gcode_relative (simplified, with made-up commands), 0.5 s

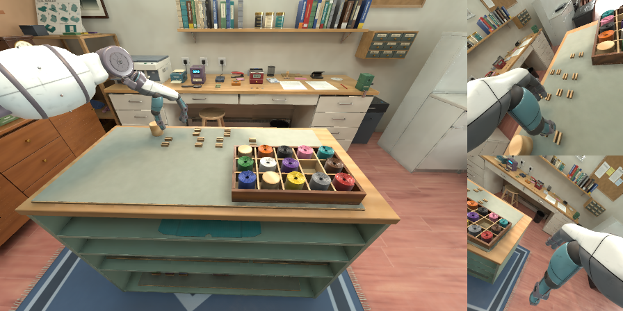R 511 -557 336, 0 0 -100, 100 0 0, 119, tips 21 -14 152, 30 130 154, 6 130 155. L 870 290 118, 2 -3 -100, -72 69 -3, 66, tips 21 -15 153, 30 -101 155, 5 -101 155. Base. Head 4 38. Camera 262 6 430, 79 6 -61, 7 -100 0

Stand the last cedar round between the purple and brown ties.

T2 G91 G1 X59.3 Y92.1 Z-6.5 A0.0 B0.0 C0.0 S65.9
